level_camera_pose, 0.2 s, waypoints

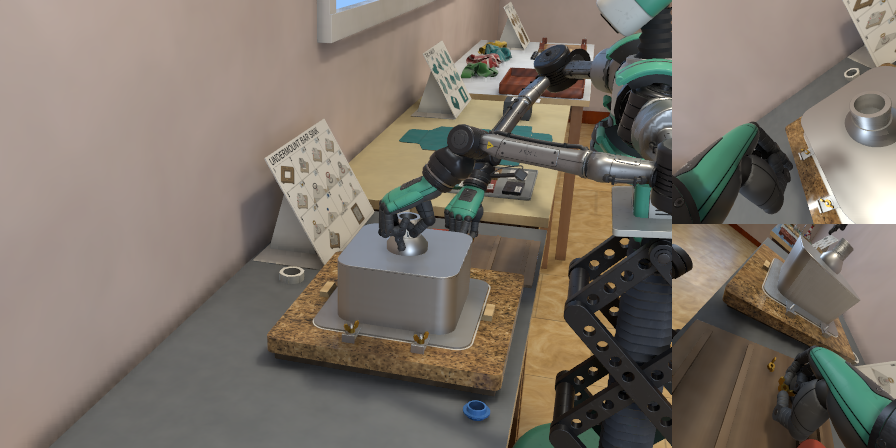R 315 704 1701, 0 100 -1, -57 0 -82, 3, tips 18 34 106, 18 59 107, 6 44 68, -10 41 61, -22 40 55. L 115 509 1230, -1 100 0, 97 1 -23, 0, tips 22 -44 81, 17 -48 125, 6 -43 75, -10 -40 66, -22 -38 60. Base. Camera 1513, 0 36 93, 100 0 0
R579676675500600499443500418003t500500500i500500500m500500500r500500500l500500500 L529627557499600500597501477000t500500500i500500500m500500500r500500500l500500500 B500500500

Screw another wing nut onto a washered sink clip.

R569673668500600499430500428001t500502499i500499499r500500501 L529627557499600502597501476000m500499501l499500501
